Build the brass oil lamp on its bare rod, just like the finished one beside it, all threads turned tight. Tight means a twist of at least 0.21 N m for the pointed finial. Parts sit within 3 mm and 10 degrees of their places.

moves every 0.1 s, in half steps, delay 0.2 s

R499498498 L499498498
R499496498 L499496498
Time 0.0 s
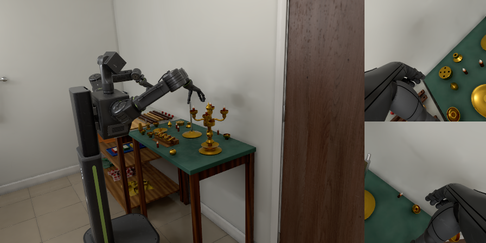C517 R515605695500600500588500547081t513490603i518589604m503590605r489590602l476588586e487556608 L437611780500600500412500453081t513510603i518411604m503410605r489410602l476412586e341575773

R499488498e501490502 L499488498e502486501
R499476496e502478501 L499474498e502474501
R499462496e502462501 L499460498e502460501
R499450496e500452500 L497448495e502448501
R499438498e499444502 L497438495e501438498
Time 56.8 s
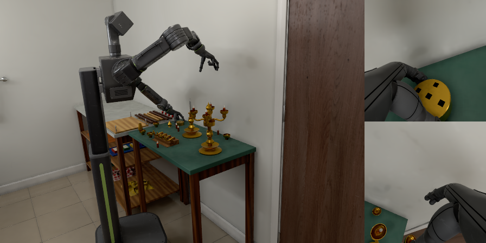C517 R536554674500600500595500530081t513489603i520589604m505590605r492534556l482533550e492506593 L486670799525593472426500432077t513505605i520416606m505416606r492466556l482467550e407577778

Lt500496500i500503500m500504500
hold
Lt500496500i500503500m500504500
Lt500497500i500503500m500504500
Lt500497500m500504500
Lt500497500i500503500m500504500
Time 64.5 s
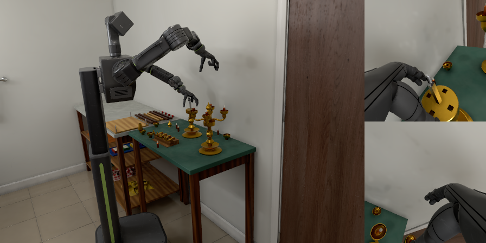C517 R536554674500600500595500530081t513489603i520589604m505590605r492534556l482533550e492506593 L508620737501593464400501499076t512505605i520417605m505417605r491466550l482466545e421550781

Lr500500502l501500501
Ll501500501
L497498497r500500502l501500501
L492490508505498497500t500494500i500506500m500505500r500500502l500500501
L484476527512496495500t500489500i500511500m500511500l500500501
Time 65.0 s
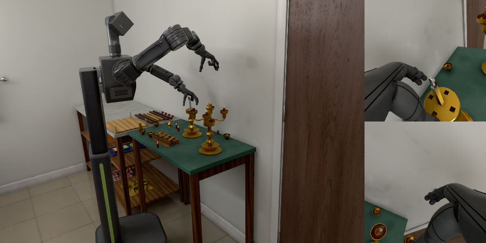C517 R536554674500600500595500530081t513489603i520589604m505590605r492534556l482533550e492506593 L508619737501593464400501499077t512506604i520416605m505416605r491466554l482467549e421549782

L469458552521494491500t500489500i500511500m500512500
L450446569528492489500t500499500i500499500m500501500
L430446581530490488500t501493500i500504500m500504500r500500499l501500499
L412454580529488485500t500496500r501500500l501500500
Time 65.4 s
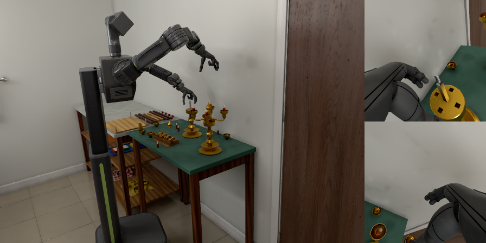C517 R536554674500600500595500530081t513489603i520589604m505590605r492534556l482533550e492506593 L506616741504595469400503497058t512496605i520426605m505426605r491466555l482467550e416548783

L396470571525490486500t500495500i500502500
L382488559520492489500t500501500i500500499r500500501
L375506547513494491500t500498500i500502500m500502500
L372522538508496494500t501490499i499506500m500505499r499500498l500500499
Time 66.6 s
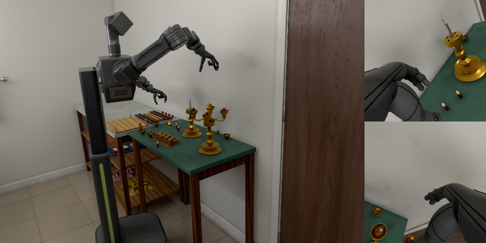C517 R536554674500600500595500530081t513489603i520589604m505590605r492534556l482533550e492506593 L452620766519598490402518490048t513491605i520430606m505430605r492466556l482467550e356547774

L393578521493504511500
L394582523494504513500
L400584525496506515500
L403584528498506516500
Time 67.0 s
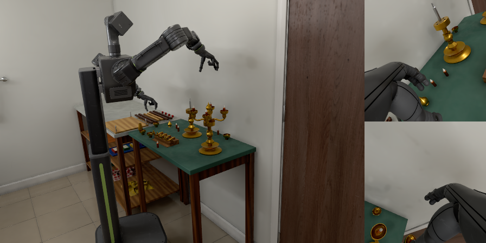C517 R536554674500600500595500530081t513489603i520589604m505590605r492534556l482533550e492506593 L434633769514598486401513491049t513491605i520430606m505430605r492466556l482467550e354539773

L414578528498506516500
L427566526498506514500
L449546519499504510500
L470526511
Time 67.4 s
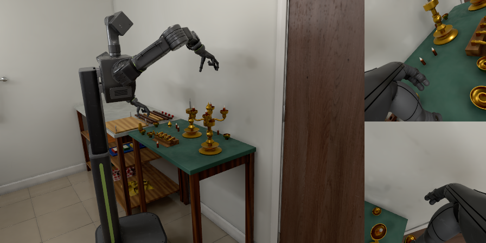C517 R536554674500600500595500530081t513489603i520589604m505590605r492534556l482533550e492506593 L418647774506598483400505494049t513491605i520430606m505430605r492466556l482467550e361539777

hold
L496502499501500502500
L499498498
hold
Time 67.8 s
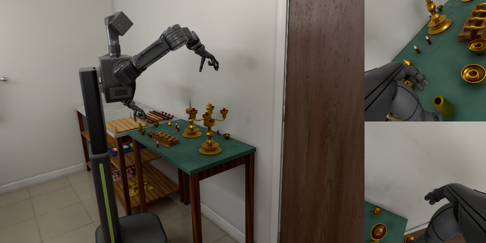C517 R536554674500600500595500530081t513489603i520589604m505590605r492534556l482533550e492506593 L411653776502598482400501495049t513491605i520430606m505430605r492466556l482467550e364541779

hold
L499516496t500498500i500502500m500503500
L500534492t500495500i500504500m500505500
L501548490i500504500m500505500
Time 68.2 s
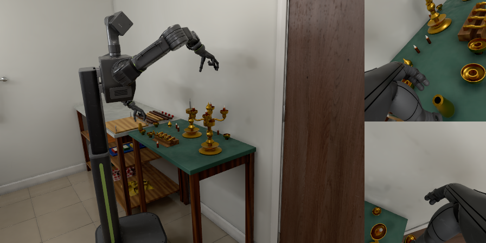C517 R536554674500600500595500530081t513489603i520589604m505590605r492534556l482533550e492506593 L411653776501598483400500495049t513491605i520430606m505430605r492466556l482467550e364541779

L501550488t500495500i500505500m500505500
L499542489t500496500i500505500m500505500
L500532492t500496500i500506500m500505500
Lt500496500i500506500m500505500
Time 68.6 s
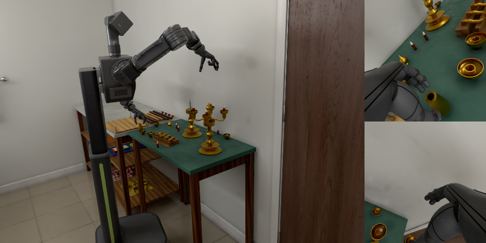C517 R536554674500600500595500530081t513489603i520589604m505590605r492534556l482533550e492506593 L411660775501598482400500495039t513487605i520434606m505436605r492466556l482467550e368546780

Lt500495500i500506500m500505500
L499502498t500495500i500506500m500505500
Lt500495500i500506500m500505500
Lt500499500i500502500m500501500
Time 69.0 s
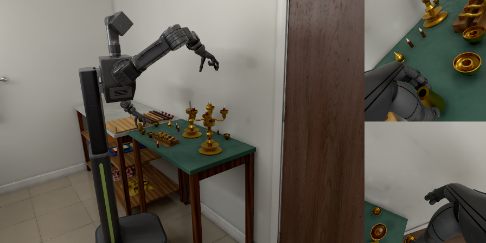C517 R536554674500600500595500530081t513489603i520589604m505590605r492534556l482533550e492506593 L411664775501598483400500495028t513482605i520442606m505442605r492466556l482467550e371550781

Lt500492498i500504498m500503498r500500499l500500499
Lt501485496i499507497m500506497r500500497l501500498
Lt501481494i499509497m500508497
Ll501500498
L499498498i499510498m500509497r500500498l501500498
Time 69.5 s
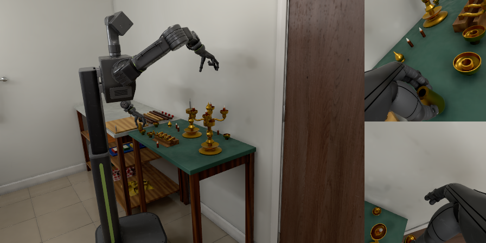C517 R536554674500600500595500530081t513489603i520589604m505590605r492534556l482533550e492506593 L411664775501598483400500495022t513479605i520444605m505444605r492466554l482467549e371550782

L499496498r500500498
L499494498i498510497r500500498l500500498
L499480498
L499458498t502482495r500500498l500500498
L506438493
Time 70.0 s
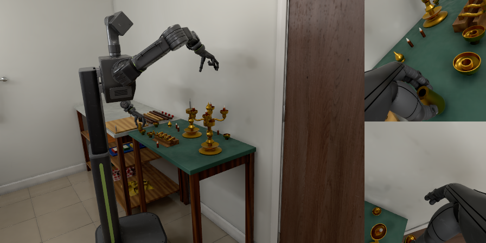C517 R536554674500600500595500530081t513489603i520589604m505590605r492534556l482533550e492506593 L411664775501598483400500495021t512478604i521445606m506444605r492467551l483467546e371550781

L516426486502500501500
L538422475506502502500t503482495r500499498l500499499
L564416464510502503500
L585412455510502503500
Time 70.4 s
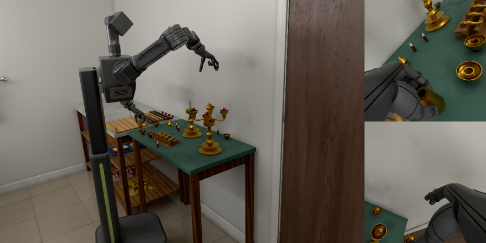C517 R536554674500600500595500530081t513489603i520589604m505590605r492534556l482533550e492506593 L412656774500599483400500495021t512479604i520445605m506444605r492467550l482467545e365543779

L595406449507502504500e444516468
L599404450e460524479
L598404452501502502500r500499499l500499499
L600404459
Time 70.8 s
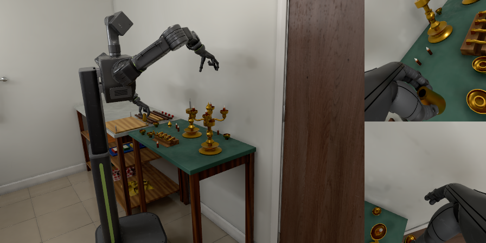C517 R536554674500600500595500530081t513489603i520589604m505590605r492534556l482533550e492506593 L424642768498599488400498496021t513479604i520445605m506445605r492466548l482466544e356540774

L601404463
L602404468498500499500
L604404468496500499500
L606406469494500498500
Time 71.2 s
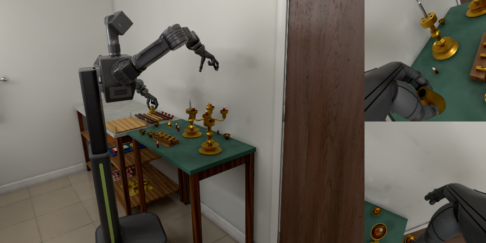C517 R536554674500600500595500530081t513489603i520589604m505590605r492534556l482533550e493505593 L441627762496599489400496497021t513479604i520445605m506445605r492465547l482465543e356544775

L608408467493500496500
L609414465493500496500
L612418462493500496500
L615424459493500496500
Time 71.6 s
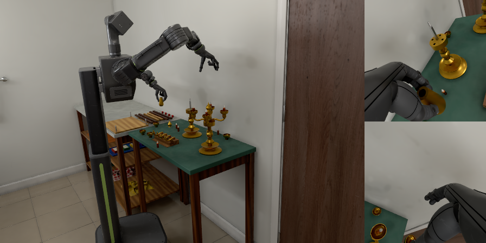C517 R536554674500600500595500530081t513489603i520589604m505590605r492534556l482533550e493505593 L459612757497599486400496497021t513479605i520445605m506445605r492465547l482465543e367546780

L616432453493500496500
L619440445
L619452437495498496500
L616464430e643490493
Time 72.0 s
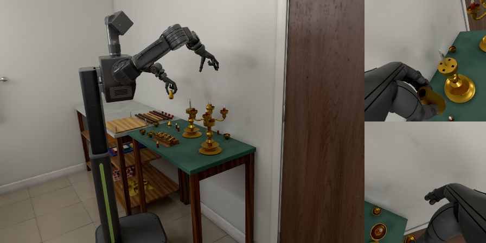C517 R536554674500600500595500530081t513489603i520589604m505590605r492534556l482533550e492505593 L478599751498598482400498497021t513479605i520445605m506445605r492465547l482465543e386546785

L612476423501498498500e643486479
L596494429
L569514444
L541524465
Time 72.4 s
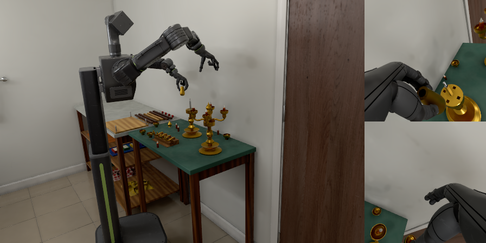C517 R536554674500600500595500530081t513489603i520589604m505590605r492534556l482533550e492505593 L498593741499598480400498497021t513479605i520445605m506445605r492465547l482465543e409544785

L517518482
hold
hold
L496500499
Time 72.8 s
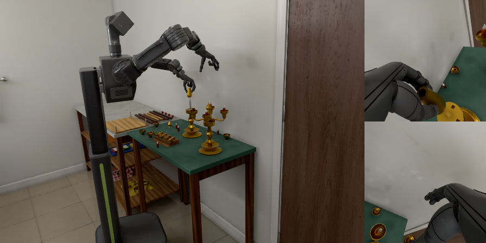C517 R536554674500600500595500530081t513489603i520589604m505590605r492534556l482533550e492506593 L508596733499598481400498496021t513479605i520445605m506445605r492465547l482465543e421545782

hold
hold
L499506498504500499500
L498514499507500496500
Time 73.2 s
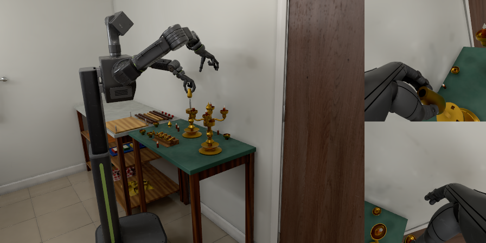C517 R536554674500600500595500530081t513489603i520589604m505590605r492534556l482533550e492506593 L508596733499598481400499496021t513479605i520445605m506445605r492465547l482465543e421545782

L499526498
L497534497
L497540497
L496546499
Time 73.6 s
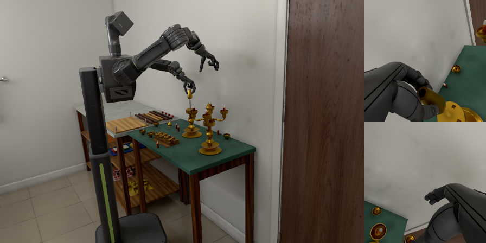C517 R536554674500600500595500530081t513489603i520589604m505590605r492534556l482533550e492506593 L508599733501599483400500496021t513479605i520445605m506445605r492465547l482465543e421546781

L498556499
L499566498
L499562498
L499550498
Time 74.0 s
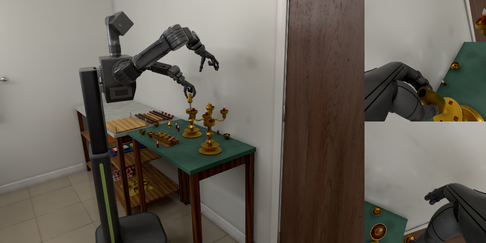C517 R536554674500600500595500530081t513489603i520589604m505590605r492534556l482533550e492506593 L508607733501599484400500496021t513479605i520445605m506445605r492465547l482465543e422550781

L497530497
hold
hold
hold
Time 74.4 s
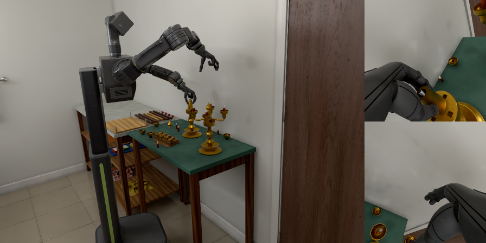C517 R536554674500600500595500530081t513489603i520589604m505590605r492534556l482533550e492506593 L508616733501599484400500496021t513479605i520445605m506445605r492465547l482465543e423554780

hold
hold
Lt501486496i499507498m499507497r500499500
L498496499t500495499i500502499m500502499
L498492499t500501500i500499500m500499500r500501500
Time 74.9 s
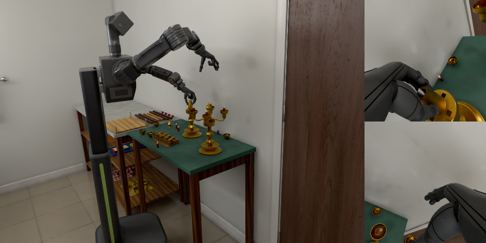C517 R536554674500600500595500530081t513489603i520589604m505590605r492534556l482533550e492506593 L508617733501599484400501496021t513479605i520445605m506445605r492465547l482465543e423554780

L498484501t500501500i500499500r500501500
L497464503t500502500i500498500m500498500e499480502
L497450512502500501500t500502500i500498500m500497500e495472505
L497450532503500503500t500505500i500494500m500494500r500500501l500500501e488470507
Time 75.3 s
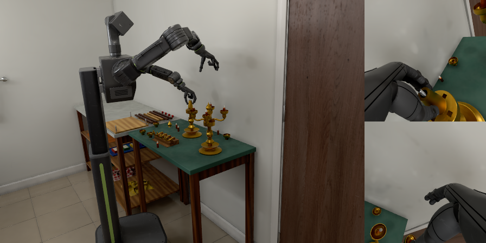C517 R536554674500600500595500530081t513489603i520589604m505590605r492534556l482533550e492506593 L508615734501599484400501496024t513480605i520443605m506444605r492465547l482465543e423554780

L494464559506502508500t500510500i500489500m500489500l501502502e483472508
L484492583509504511500t500512500i500487500m500487500r500501505l500502504
L469520597510508515500t500509500r500501504l500501503
L451544596510510515500
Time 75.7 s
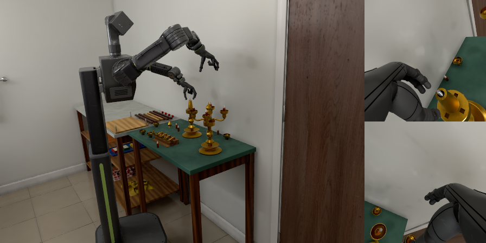C517 R536554674500600500595500530081t513489603i520589604m505590605r492534556l482533550e492505593 L507608740499599486400498497040t513487605i520435605m506435605r492465548l482466544e420549782

L438560589508510515500r500500502l500500501
L430570581508510515500l500500501
L428576574507510512500r499500503l501500503
L426580567507508512500
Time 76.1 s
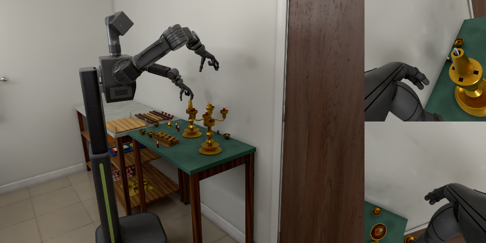C517 R536554674500600500595500530081t513489603i520589604m505590605r492534556l482533550e492506593 L500616756490599491401490502053t513494605i520428605m506428605r492466553l482467547e413549784

L426582565507506512500r500500502
L427584563507504512500r500500501l500500501
L429588564505502512500
L433588563506498510500
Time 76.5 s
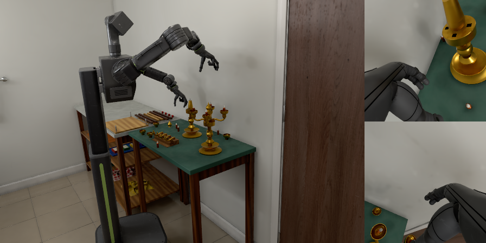C517 R536554674500600500595500530081t513489603i520589604m505590605r492534556l482533550e492506593 L487629768482598496402483506054t513494605i520428605m506428605r492466555l482467550e405552785

L437590564506496508500e494518498
L443590565506492508500e505520497
L451588567507488506500e507522496
L461576560505486504500e512524495
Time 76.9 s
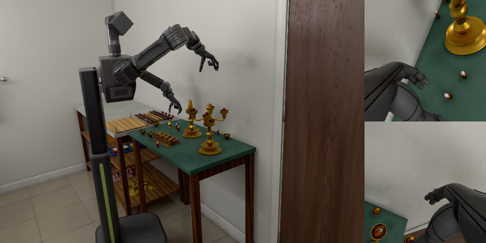C517 R536554674500600500595500530081t513489603i520589604m505590605r492534556l482533550e492506593 L476644779477597498403477504054t513494605i520428605m506428605r492466556l482467550e402555785

L472558550505488504500
L481534530
L490516514502496501500
hold
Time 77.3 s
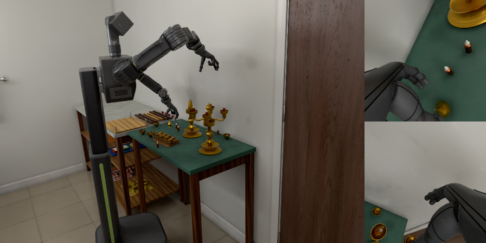C517 R536554674500600500595500530081t513489603i520589604m505590605r492534556l482533550e492506593 L470657789474597499403474497054t513494605i520428605m506428605r492466556l482467550e403559784

hold
hold
L495516496t500498500i500503500m500503500
L491534495t500495500i500505500m500505500
L486546496i500505500m500505500
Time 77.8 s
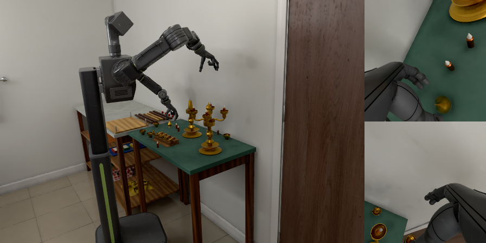C517 R536554674500600500595500530081t513489603i520589604m505590605r492534556l482533550e492506593 L469658790474597499403474496054t513494605i520428605m506428605r492466556l482467550e403559784

L486548496t499496500i500505500m500505500
L488540497t499496500i500505500m500505500
L490530497t500496500i500505500m500505500
L493518496t500496500i500505500m500505500
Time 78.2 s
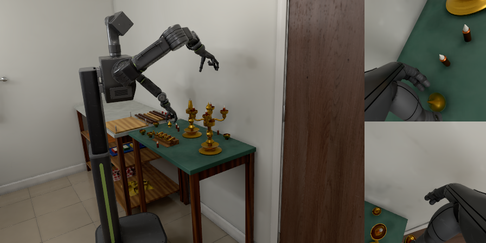C517 R536554674500600500595500530081t513489603i520589604m505590605r492534556l482533550e492506593 L468665790474597499404474496044t513490605i520434605m506433605r492466556l482467550e405563783

L495508496t500496500i500505500m500505500
Lt500495500i500505500m500505500
Lt500495500i500505500m500505500
Lt500499500i500506500m500505500
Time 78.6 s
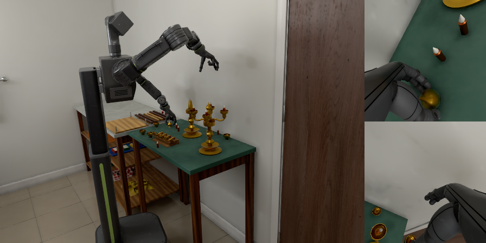C517 R536554674500600500595500530081t513489603i520589604m505590605r492534556l482533550e492506593 L467669790474597499403474496033t513485605i520440605m505439605r492466556l482467550e406565782

Lt500493499i499503499m500502499
Lt501485497i499505498m500504498r500500498l500500498
Lt502478495i499506498m499506497
Lt502481495i499508498m499507497r500500497l501500498
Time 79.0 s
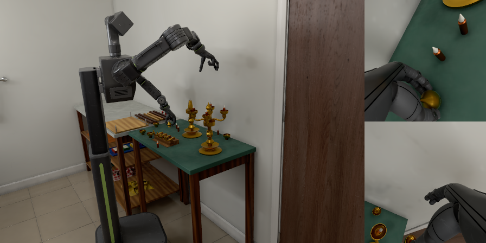C517 R536554674500600500595500530081t513489603i520589604m505590605r492534556l482533550e492506593 L467669790474597499403474496029t512485605i520444606m506443606r492466556l482467550e406565782

Lt502481495i499510498m500509497l501499498
L499496498i498511497m500509497r500500498
L499494498r500500498l500500498
L499480498r500500498l500500498
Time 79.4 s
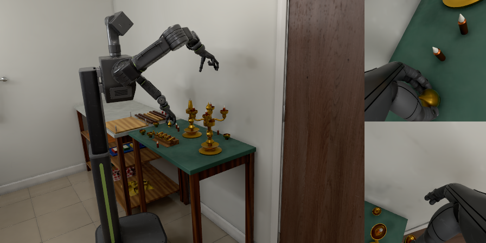C517 R536554674500600500595500530081t513489603i520589604m505590605r492534556l482533550e492506593 L467669790474597499403474496026t512481604i520442605m505443605r492466553l482467548e406565782

L499460498
L502440492r500500498l500500498
L508426486
L518416472499498498500
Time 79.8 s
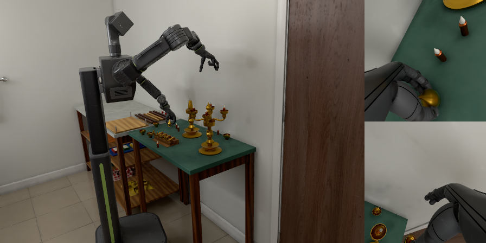C517 R536554674500600500595500530081t513489603i520589604m505590605r492534556l482533550e492506593 L467667790474597499403474496026t512481604i520443606m505443605r492466551l482466545e405564783

L530408452497496495500r500499498l500499499
L540402436497496495500e486462506
L547396426497496495500
L548396422497496495500
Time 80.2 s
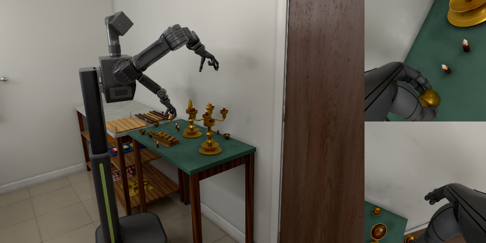C517 R536554674500600500595500530081t513489603i520589604m505590605r492534556l482533550e492506593 L469654786475597498403475495026t512481604i520443605m505443605r492466549l482466544e400558784

L549396418497496497500
L550396416499494498500
L552396417499494498500
L552398415499494498500
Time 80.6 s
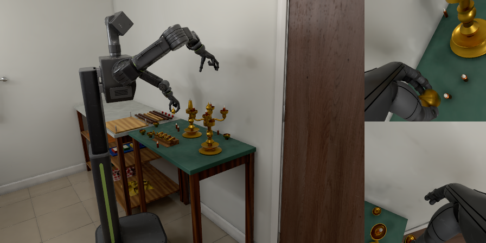C517 R536554674500600500595500530081t513489603i520589604m505590605r492534556l482533550e492506593 L477637774478598496403478493026t512481604i520443605m505443605r492466548l482465543e399553785

L552400415498494499500
L553402413498494499500e560476494
L555404413500494500500e572474488
L557406412500494500500e583468483
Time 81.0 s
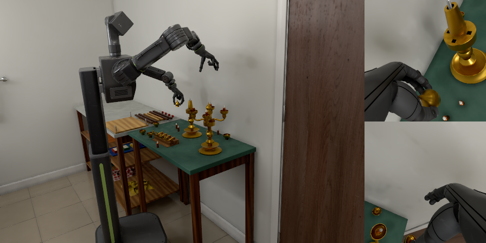C517 R536554674500600500595500530081t513489603i520589604m505590605r492534556l482533550e492506593 L486621761479598495403479490026t512481604i520443605m505443605r492466548l482465543e405550785

L560410411500492500500
L564420410501492502500
L570434411501490502500
L564462426503490503500
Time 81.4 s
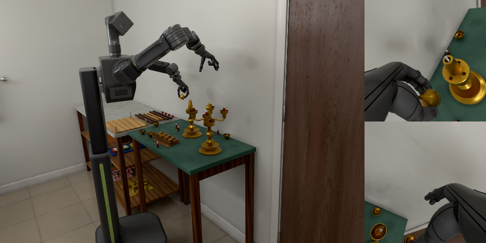C517 R536554674500600500595500530081t513489603i520589604m505590605r492534556l482533550e492506593 L496605746480598494403479486026t512481604i520443605m505443605r492466548l482465543e417545783

L547500451
L526522474502494501500
hold
hold
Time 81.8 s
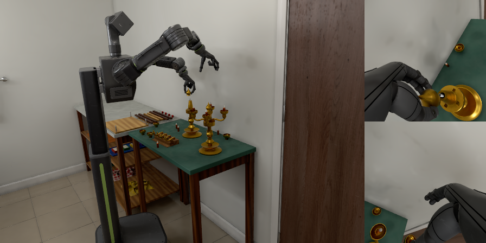C517 R536554674500600500595500530081t513489603i520589604m505590605r492534556l482533550e492506593 L507598734478597494405477480026t512481604i520443605m505443605r492466548l482465543e432542777

L498502499
hold
hold
hold
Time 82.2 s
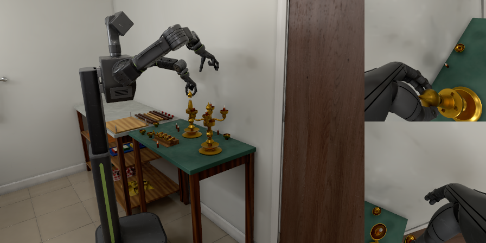C517 R536554674500600500595500530081t513489603i520589604m505590605r492534556l482533550e492506593 L508601733478597494405477479026t512481604i520443605m505443605r492466548l482465543e434544776

hold
L496498499
L496498501
hold
